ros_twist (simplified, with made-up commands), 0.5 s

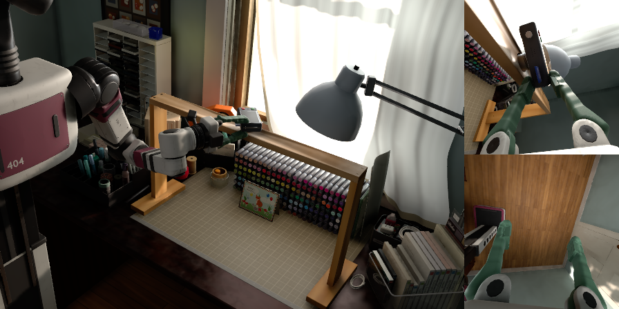R 289 -442 691, 20 -23 -95, -9 -97 22, 100. L 310 505 436, 41 91 0, 0 0 100, 27. Camera 919 -517 1053, -45 73 -51, 83 56 7

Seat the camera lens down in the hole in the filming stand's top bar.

right_twist: {linear: {x: 0.000, y: 0.000, z: 0.000}, angular: {x: 0.00, y: 0.00, z: 0.00}}
right_gripper: {position: 0.100}
left_twist: {linear: {x: -0.001, y: 0.000, z: -0.038}, angular: {x: 0.00, y: 0.00, z: 0.00}}
left_gripper: {position: 0.000}
